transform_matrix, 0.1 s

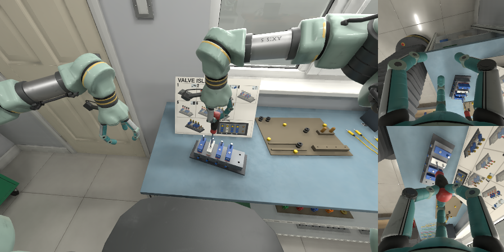R 501 -54 1037, 15 -12 -98, 91 -37 18, 14, tips 0 -12 143, 14 9 145, -14 9 144. L 439 274 980, 1 0 -100, 95 32 1, 63, tips 0 39 147, 34 -20 147, -34 -20 146. Base. Head 5 46. Camera 106 8 1393, 69 6 -72, 8 -100 0
right matrix: 0.386 0.910 0.149 0.501 0.921 -0.372 -0.118 -0.054 -0.052 0.183 -0.982 1.037; gripper: 0.014; thumb: 0.000 -0.012 0.143; index: 0.014 0.009 0.145; middle: -0.014 0.009 0.144
left matrix: -0.322 0.947 0.006 0.439 0.947 0.322 0.000 0.274 -0.002 0.005 -1.000 0.980; gripper: 0.063; thumb: 0.000 0.039 0.147; index: 0.034 -0.020 0.147; middle: -0.034 -0.020 0.146
base: 0.000 0.000 0.000
head: 0.082 0.798

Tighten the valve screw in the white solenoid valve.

right matrix: 0.830 0.554 0.058 0.505 0.555 -0.812 -0.182 -0.052 -0.053 0.183 -0.982 1.036; gripper: 0.000; thumb: 0.000 -0.010 0.142; index: -0.013 0.002 0.128; middle: 0.009 0.005 0.132
left matrix: -0.322 0.947 0.005 0.439 0.947 0.322 0.000 0.274 -0.002 0.005 -1.000 0.980; middle: -0.034 -0.019 0.146
